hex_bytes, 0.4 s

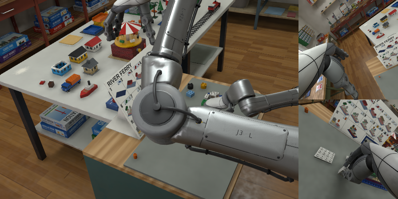R 212 890 986, 0 100 0, -80 0 60, 10, tips 16 37 133, 25 63 135, 6 63 135, -11 43 67. L -65 358 765, 0 100 0, 91 0 -42, 104, tips 9 10 133, 25 -112 135, 6 -113 135, -11 -113 131. Base. Camera 957, -4 60 80, 100 6 0

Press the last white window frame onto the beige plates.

5B08A35917487D3734FFF7FF80C8107FF7F37FF8047ED80580080D7D1800800800800800800000800800800800800800800800800800800800800800800
